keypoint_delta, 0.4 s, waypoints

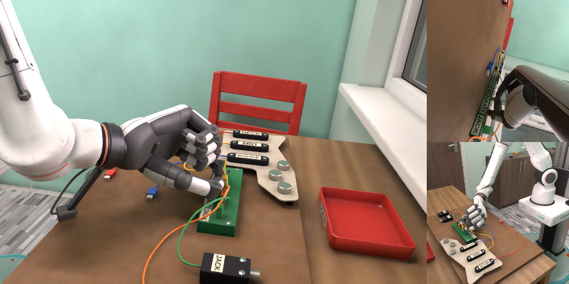R 40 290 508, 92 38 -9, 13 -9 99, 0, tips 22 52 154, 27 81 157, 9 64 89, -14 61 80, -31 59 72. Base. Camera 1106, 2 40 92, 100 -6 0

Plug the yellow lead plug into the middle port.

R500502498500500503499500503t504514493i502485492m500500500r499500500l501500501 B500500500
